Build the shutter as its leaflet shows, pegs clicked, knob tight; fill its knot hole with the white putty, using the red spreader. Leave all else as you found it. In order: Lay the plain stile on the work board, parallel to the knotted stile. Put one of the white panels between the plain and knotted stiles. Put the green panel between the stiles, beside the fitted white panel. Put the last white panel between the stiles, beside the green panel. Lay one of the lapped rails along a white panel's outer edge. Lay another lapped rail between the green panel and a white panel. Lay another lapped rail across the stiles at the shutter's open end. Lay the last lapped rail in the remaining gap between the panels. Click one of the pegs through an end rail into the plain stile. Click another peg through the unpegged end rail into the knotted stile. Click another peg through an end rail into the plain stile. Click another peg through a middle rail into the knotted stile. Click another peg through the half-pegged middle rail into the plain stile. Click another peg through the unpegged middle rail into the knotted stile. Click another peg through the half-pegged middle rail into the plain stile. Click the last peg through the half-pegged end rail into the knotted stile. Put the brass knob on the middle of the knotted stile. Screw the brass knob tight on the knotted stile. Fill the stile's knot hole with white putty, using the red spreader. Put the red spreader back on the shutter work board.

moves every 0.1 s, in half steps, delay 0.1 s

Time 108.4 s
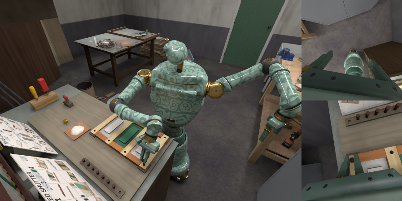C537 R493686361474588461417500556014e451645427 L658655379499600500410499457110e670587450

hold
hold
R500500500
R502504499498500501500
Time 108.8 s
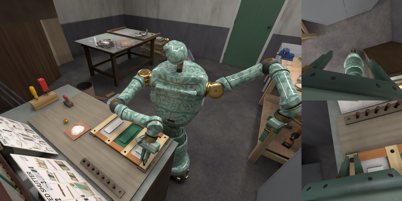C537 R493687361474588461417500556014e451645427 L657655379499600500410499457110e670587450

R502508499
R502510499499500503500
R501510502
R501510502
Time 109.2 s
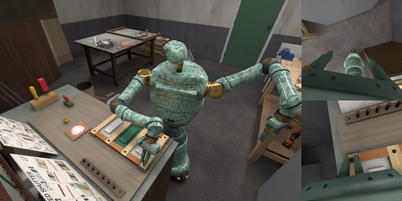C537 R493689361473588460417500556014e451647427 L657655379499600500410499457110e670587450

R500510500
R500510500
R501510502
R501510502
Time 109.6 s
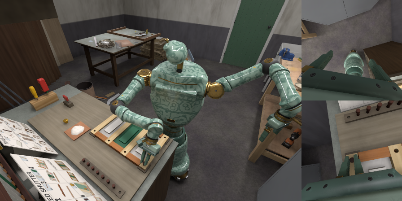C537 R493691361473588460417500556014e451648427 L657655379499600500410499457110e670587450

R500508500
hold
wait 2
R500502500496500499500
R501502502492500501500
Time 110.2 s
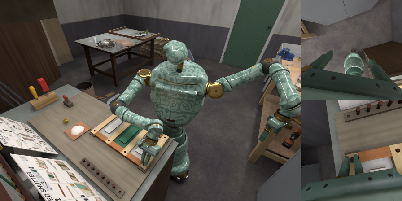C537 R493692361473588460417500556014e452649428 L657655379499600500410499457110e670587450

R501502502495500497500
R500502500501498491500
R500504500508498491500
R500502500510500497500
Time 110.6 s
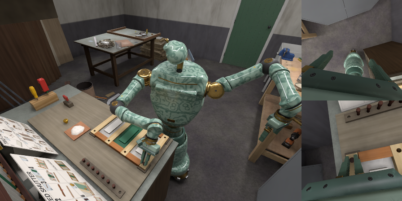C537 R493692361476587458417504555014e450650429 L657655379499600500410499457110e670587450

R502502499509500503500
R502502499508500506500
R501502502502500508500
R501500502497500509500
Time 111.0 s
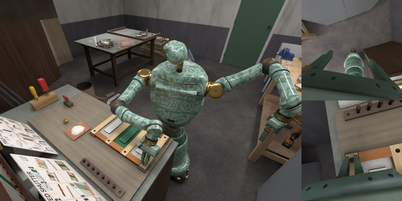C537 R493692361473589464417498556014e452648427 L658655379499600500410499457110e670587450

R501500502494500506500
R500500500492500502500
R498500501491500497500
R498500501492500494500
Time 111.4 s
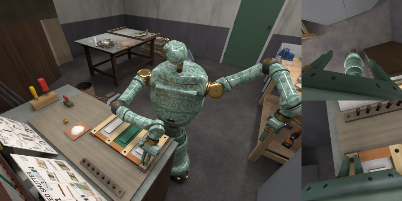C537 R493692361470586459417498556014e452649428 L657655379499600500410499457110e670587450

R500500500501500496500
R500502500508500498500
R500500500506500498500
R501500502
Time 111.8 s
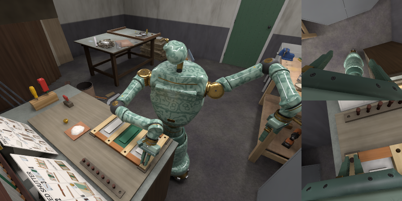C537 R493692361473587459417500556014e451649428 L657655379499600500410499457110e670587450

hold
hold
hold
R500504500
R500508500
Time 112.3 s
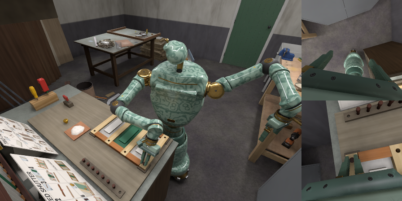C537 R493692361473588460417500556014e451649428 L657655379499600500410499457110e670587450

R500514500
R500518500
R500522500
R500522500
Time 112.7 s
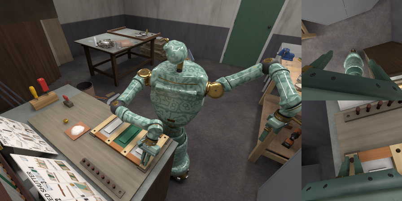C537 R493693361473587460417500556014e451650428 L657655380499600500410499457110e670587450

hold
hold
R502506499
R503500501
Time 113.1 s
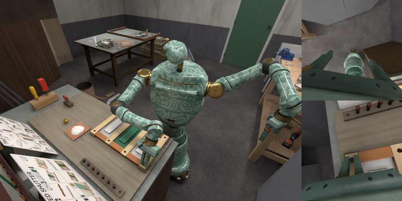C537 R493694361473587459417500556014e451650428 L657655380499600500410499457110e670587450

R504498501
hold
hold
R502498499
R502498499500500500515
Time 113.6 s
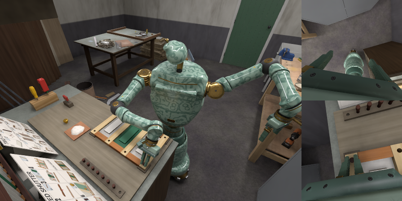C537 R493694361473588460417499556014e451650428 L657655379499600500410499457110e670587450

hold
hold
hold
R498496501
R501484502
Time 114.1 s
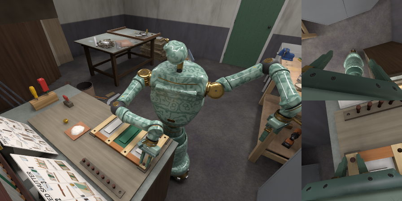C537 R493694361473588460417499556029e452649428 L657655379499600500410499457110e670587450

R496470501
R478456503501498497500
R453448505
R426460505502496499500
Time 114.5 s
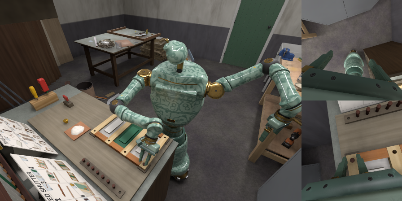C537 R491688361474588460417500555029e449646428 L658655379499600500410499457110e670587450

R409476506504492499500
R401488507505490496500
R399494507505490496500
R399498507506490498500
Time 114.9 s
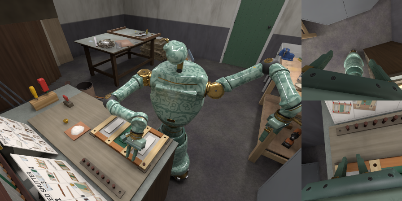C537 R470682363478590461413500550029e434644440 L657655379499600500410499457110e670587450

R399502507506490498500
R399502507505490496500
R399502507505490496500
R399502507504490499500
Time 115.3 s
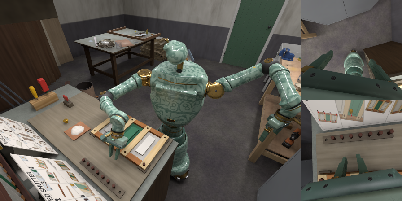C537 R447682365483592464410501543029e427645450 L657655379499600500410499457110e670587450

R399502505504490499500
R399504507506490498500
R399506507506492498500
R405510505504492499500
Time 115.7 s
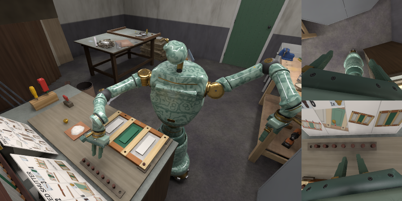C537 R428683366487593466407501536029e424645455 L657655379499600500410499457110e670587450

R416514506503494501500
R441516505
R467516502
R488510502
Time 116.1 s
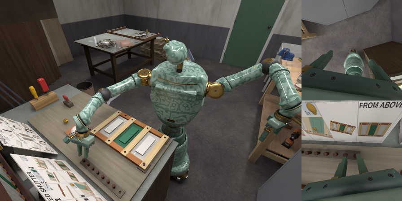C537 R410686367490594468405501532029e423645456 L657655379499600500410499457110e670587450

hold
hold
hold
R500500500
R500504500
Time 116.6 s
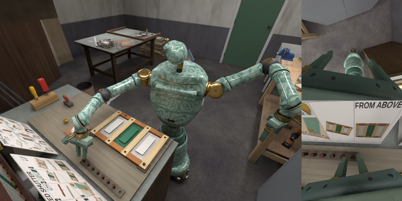C537 R408687368489594467405500533029e423646456 L657655379499600500410499457110e670587450

R500510500
R498518501502498499500
R498528501
R500530500502500499500
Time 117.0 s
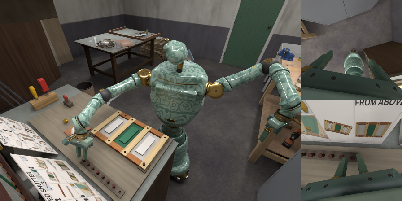C537 R408690368489594468405500532029e424647456 L657655379499600500410499457110e670587450

R500524500
R500514500
hold
hold
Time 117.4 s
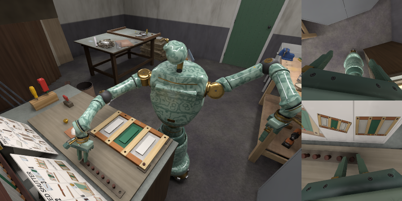C537 R408695367490594469405500532029e424649456 L657655379499600500410499457110e670587450

R501498502500500500478
hold
hold
hold
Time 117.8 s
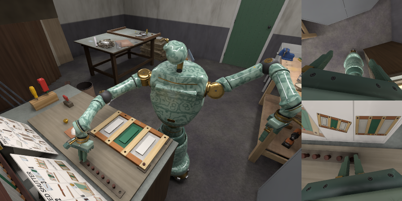C537 R408695368490594469405500532014e424649456 L657655379499600500410499457110e670587450

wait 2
R500484500
R502470506500498500500
R512458530500486500500
R520456556500470500500
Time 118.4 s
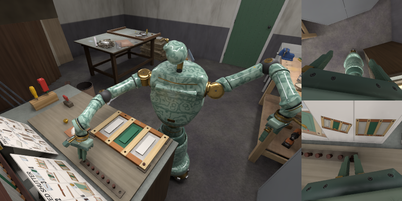C537 R409690370491594468404500528014e422647459 L657655379499600500410499457110e670587450

R523466570499452498500
R526480574501438497500
R527490569502432499500
R526492567500430500500
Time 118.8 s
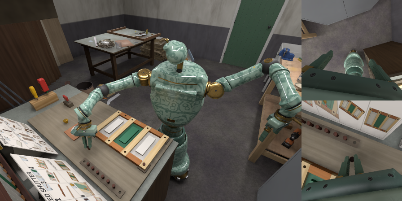C537 R414685385505594467401500485014e416646474 L657655379499600500410499457110e670587450

R526494567499432498500
R525496570501430497500
R525498570502432499500
R524498568500432500500
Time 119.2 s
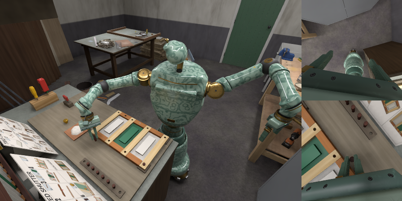C537 R419683398519594472418500443014e415645483 L657655379499600500410499457110e670587450

R525498570500430500500
R523498572502430499500
R523498572501432497500
R523498572499432498500
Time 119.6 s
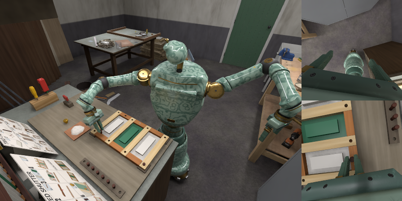C537 R424683413530594485456500410014e414642491 L657655379499600500410499457110e670587450

R521498573500430500500
R519498572502432499500
R519498572502432499500
R519498572500432500500
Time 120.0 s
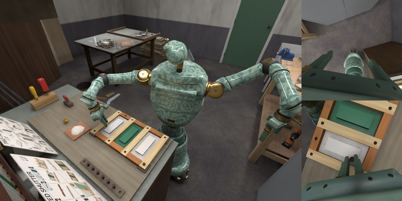C537 R430683430533594504513500401014e413639500 L657655379499600500410499457110e670587450

R517498572500432500500
R517498572502430499500
R516500570502432499500
R516502570502432499500
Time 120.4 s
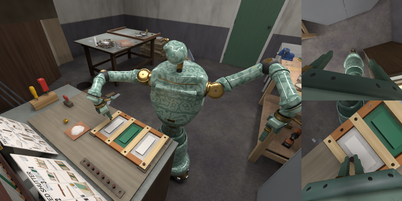C537 R434682446527594520560500420014e414634507 L657655379499600500410499457110e670587450

R515502573502432499500
R516502575502434499500
R520506580502444499500
R520512580501456497500
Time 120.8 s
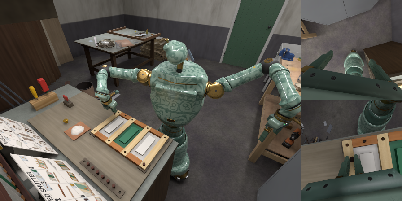C537 R437683460516594530588500453014e415629513 L657655379499600500410499457110e670587450

R515518558499474498500
R507520529
R503514510
hold
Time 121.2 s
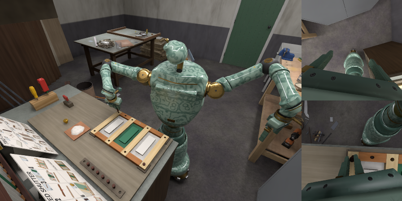C537 R440687470511594532595499468014e419621522 L657655379499600500410499457110e670587450

hold
hold
R500500500
R502504499498500501500
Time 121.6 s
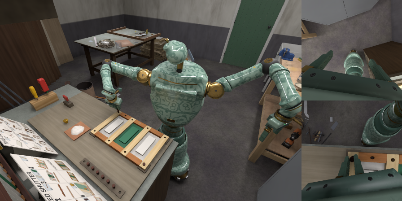C537 R440687470511594532595499468014e419621522 L657655379499600500410499457110e670587450

R503508501
R503510503498500501500
R501510502498500501500
R500510500
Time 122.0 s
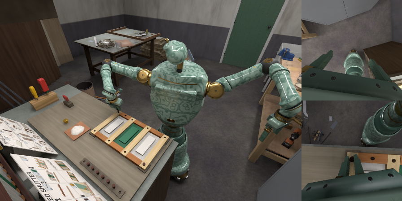C537 R440689470511594531595499468014e419621522 L657655379499600500410499457110e670587450

R500510500
R500510500
R500510500
R500510500
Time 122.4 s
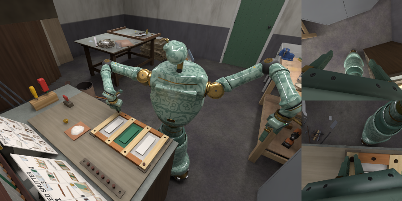C537 R440692470511595531595499468014e419621522 L657655379499600500410499457110e670587450

R501508502
hold
hold
R500502500496500501500
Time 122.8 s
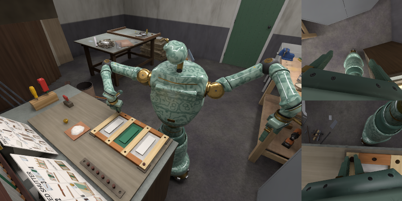C537 R440692470511595530595500468014e419622522 L657655379499600500410499457110e670587450

R500504500492500501500
R500504500495500497500
R500502500500500494500
R500502500506500492500
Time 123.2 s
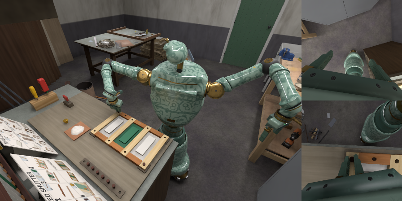C537 R440693470512595528595497468014e420620523 L657655379499600500410499457110e670587450

R503502501509500495500
R503502501509500501500
R502502499506500506500
R500502500503500510500
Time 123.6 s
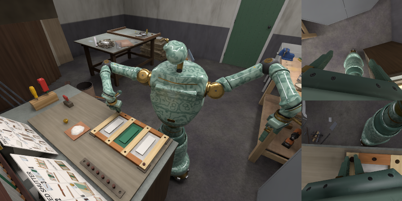C537 R440693470512593534595499468014e418623520 L657655379499600500410499457110e670587450

R501502502499500509500
R501502502494500506500
R501502502490500503500
R498502501491500499500
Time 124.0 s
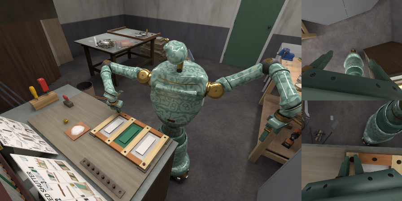C537 R441693470508595531595503468014e418623521 L658655379499600500410499457110e670587450

R498502501494500494500
R500502500501500496500
R500502500506500498500
R500502500506500498500
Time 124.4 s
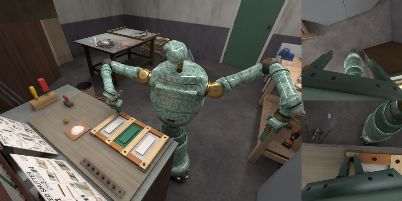C537 R440693470510595529595500468014e419621523 L657655379499600500410499457110e670587450

hold
hold
R501506502
R501510502
R501514502
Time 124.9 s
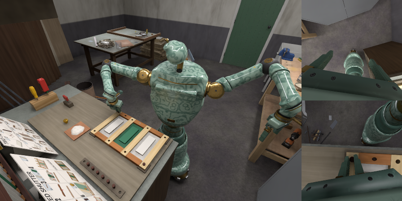C537 R440693470511595531595500468014e419622522 L658655379499600500410499457110e670587450

R501518502
R499520503
R499520503
hold
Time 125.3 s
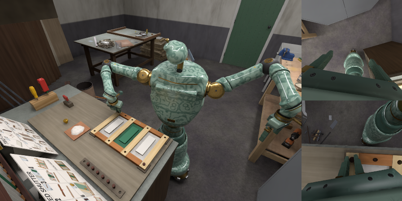C537 R440694471511595531595500468015e419622521 L658655379499600500410499457110e670587450

R501510502
R501504502
R502498499
hold
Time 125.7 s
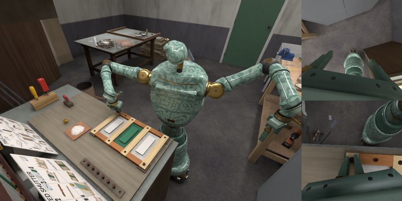C537 R440695471511595531595500468014e419622521 L657655379499600500410499457110e670587450

hold
hold
R500498500500500500510
hold
R500498500
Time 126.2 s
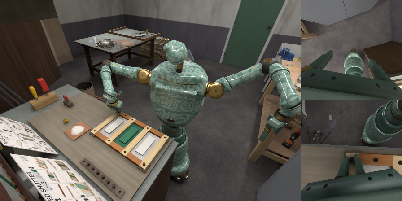C537 R440695471511595531595500468024e419622521 L657655379499600500410499457110e670587450

hold
R500498500
R501490502
R502480506e504498511
R502476506
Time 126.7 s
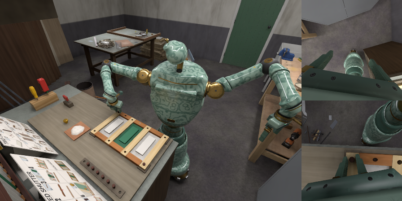C537 R440693471511595531595500468024e419622522 L657655379499600500410499457110e670587450

R502480506
R501488504
hold
hold
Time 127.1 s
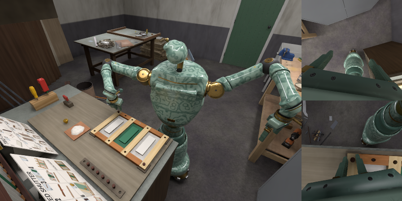C537 R441689472511595531595500468024e420621524 L657655379499600500410499457110e670586450

R500500500500500500482
hold
hold
hold
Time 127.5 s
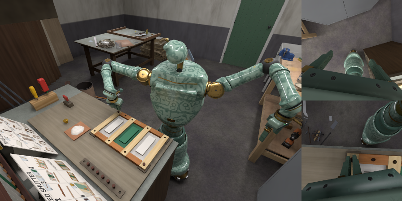C537 R441689471511595531595500468003e419621523 L657655379499600500410499457110e670586450

R501502502
R501508502
R500514500
R500518500
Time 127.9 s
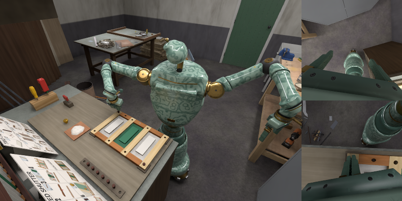C537 R441691472511595531595500468003e419621523 L657655379499600500410499457110e670586450

R499518503
R499520504
R499524504
R499520503
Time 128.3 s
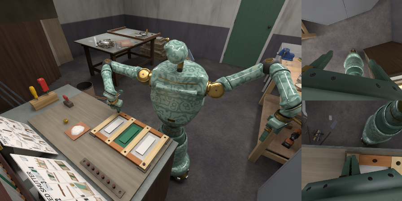C537 R441693472510595530595500468003e419621523 L658655379499600500410499457110e670586450

hold
hold
R499504504
R500488500
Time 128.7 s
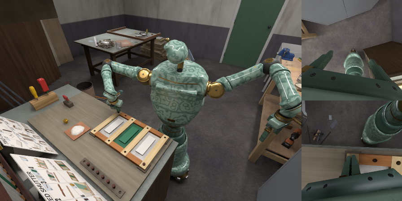C537 R441693471510595530595500468003e419621523 L658655379499600500410499457110e670586450

R496462480500508500500
R493442454500520500500
R489454428498540501500
R486476410496560501506
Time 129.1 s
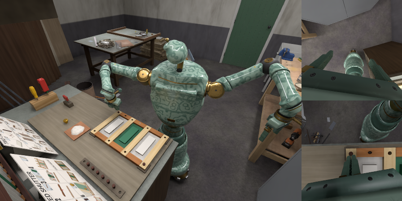C537 R439683462515595527588500453003e417625518 L658655379499600500410499457110e670586450

R486488410496568501500
R486494418499568503504
R486496418497568503500
R486498416497570503504
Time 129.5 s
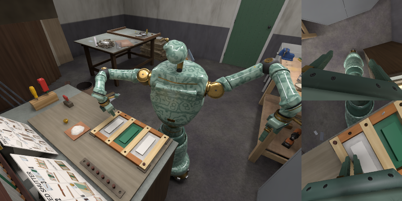C537 R436682443525596515553500415011e414634507 L657655379499600500410499457110e670586450

R486498416497570503500
R484500417497570505504
R484500417499570504500
R484500417499568504504
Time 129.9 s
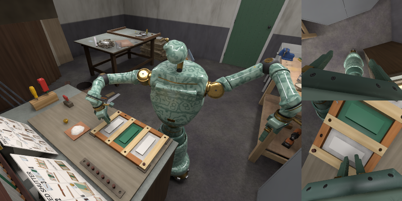C537 R432682427527596503509500400019e413639499 L657655379499600500410499457110e670586450

R482500418499568504500
R482500418499570504504
R482500418499570504500
R480500418500570506500
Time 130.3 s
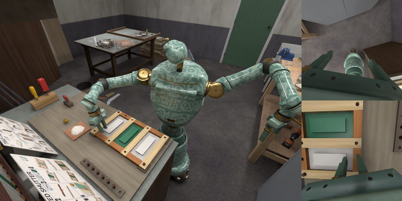C537 R428682409522597490458501409027e414643487 L657655379499600500410499457110e670586450

R480498420501570504500
R480500420501570504500
R479500421501568504500
R479500421501568504500
